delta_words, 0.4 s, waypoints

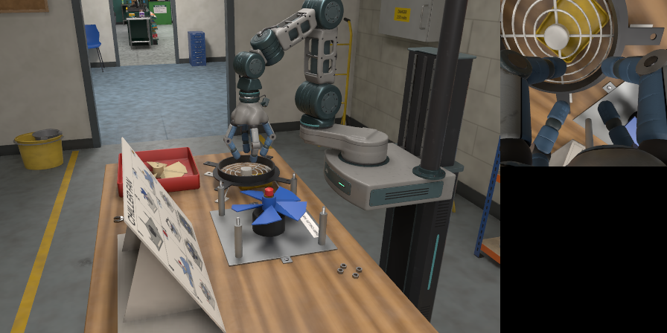R -4 467 1242, 0 100 -1, 25 -1 -97, 60, tips 0 -39 157, 40 0 157, 0 39 157, -39 0 157. Base. Camera 597, 0 38 92, 100 1 0

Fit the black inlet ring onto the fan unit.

R left 10 down 17 away 57 tipaway 0 close 1i500500500m500500500r500500500 B500500500
